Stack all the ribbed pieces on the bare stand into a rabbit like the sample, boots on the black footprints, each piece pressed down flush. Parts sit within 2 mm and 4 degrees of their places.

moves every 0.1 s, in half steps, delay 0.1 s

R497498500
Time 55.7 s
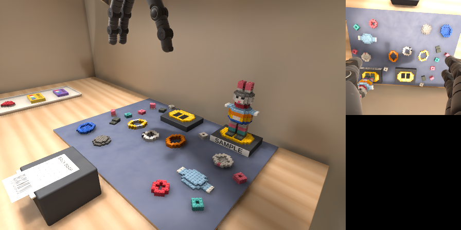C525 R480510378500600500426500567152t500408677i515590678m485590678e511394276

B498505500
B493516500
B487530500
B483542500
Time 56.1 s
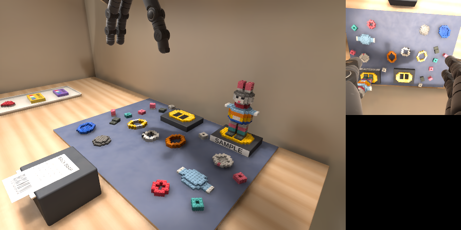C525 R474510380499600500426499567152t500408677i515590678m485590678e504394279

B481548501
B480548501
B482543500
B487531500
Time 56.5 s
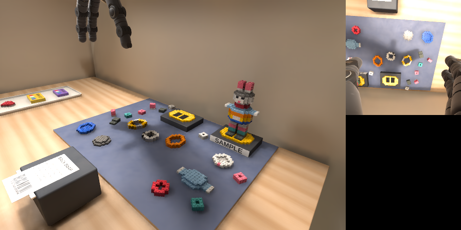C525 R452510388500600500426500567152t500408677i515590678m485590678e484394286

B494515500
hold
hold
hold
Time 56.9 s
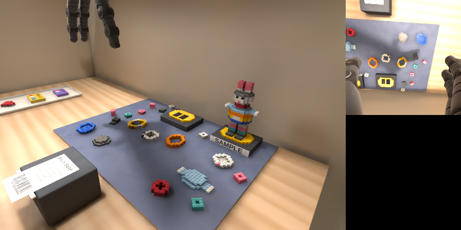C525 R451510388500600500426500567152t500408677i515590678m485590678e481395287

hold
hold
hold
hold
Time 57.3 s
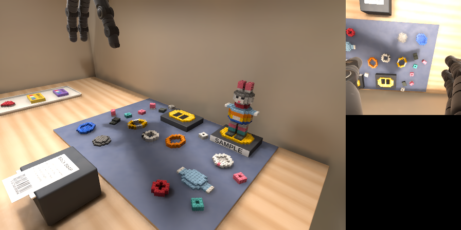C525 R449510389500600500426500567152t500408677i515590678m485590678e480394287

hold
hold
hold
hold
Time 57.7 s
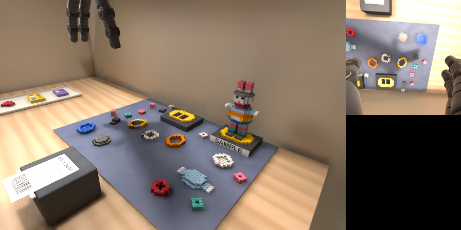C525 R450510389500600500426500567152t500408677i515590678m485590678e481394287

R497498500
hold
Re505500503
Re507496505
Re508496506
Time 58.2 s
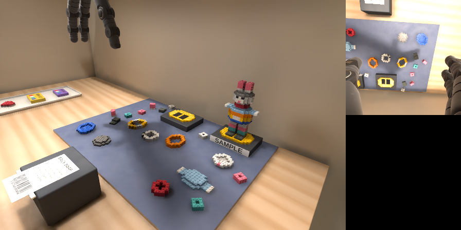C525 R450510389500600500426500567152t500408677i515590678m485590678e481393287

Re509498505
Re509494505
R497500500e509492505
Re509492508
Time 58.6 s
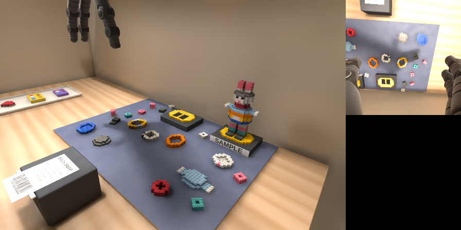C525 R450510389500600500426500567152t500408677i515590678m485590678e482391289

Re511492507
Re511490507
Re512488508
Re512488511
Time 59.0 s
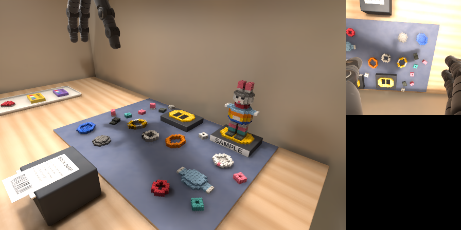C525 R450510389500600500426500567152t500408677i515590678m485590678e484388291

Re512488511
Re512488511
Re512486511
Re512486511
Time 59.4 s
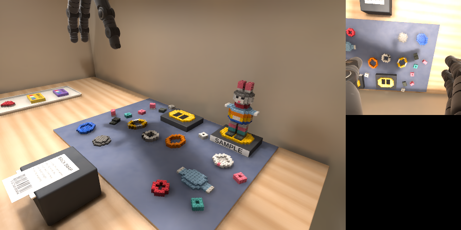C525 R450510389500600500426500567152t500408677i515590678m485590678e486384293

Re512486511
Re512488511
Re512488511
R496498498e512488511
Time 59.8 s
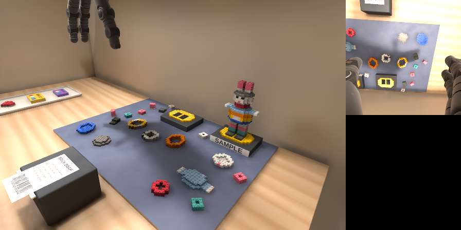C525 R450510389500600500426500567152t500408677i515590678m485590678e487380296

Re512488511
Re510488512
Re510486512
Re510486512
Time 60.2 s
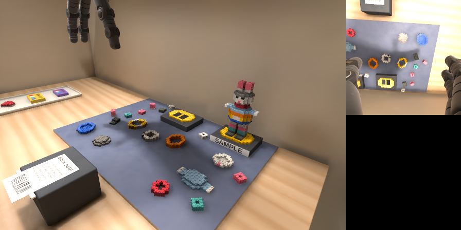C525 R450510389500600500426500567152t500408677i515590678m485590678e489377299

Re510486512
Re510488512
Re510488512
Re509488514
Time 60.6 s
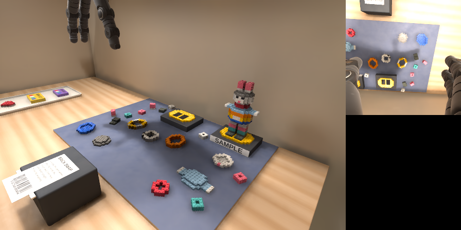C525 R450510389500600500426500567152t500408677i515590678m485590678e491373302

Re507486512
Re507488512
Re509490511
Re507488512
